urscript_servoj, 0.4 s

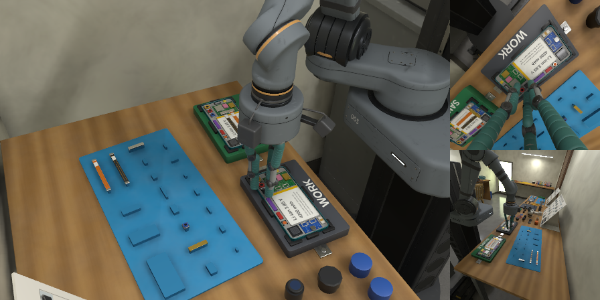R joints 45 -77 11 131 -11 45 20, 391 27 40, 0 0 -100, 1 100 0, 20. Torso joints 624. Base. Camera 698 519 648, -31 -67 -67, -91 42 0
servoj([0.7844, -1.3394, 0.1915, 2.2817, -0.1953, 0.7804, 0.3525])
rq_move(214)
set_torso([0.624])
set_base([0.000, 0.000, 0.0000])

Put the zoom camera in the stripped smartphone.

servoj([0.7789, -1.3357, 0.1809, 2.2740, -0.2052, 0.8053, 0.3497])
set_base([0.000, 0.000, -0.0001])
